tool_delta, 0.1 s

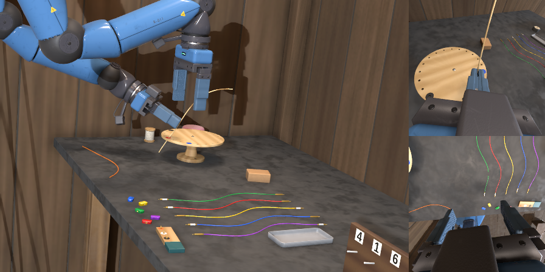R -4 301 1550, 0 100 0, 49 0 -87, 94. L -35 418 1824, 87 45 -21, -24 0 -97, 2. Camera 533, 3 24 97, 99 -11 0

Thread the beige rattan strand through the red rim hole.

R500500500 L482500499501502500498
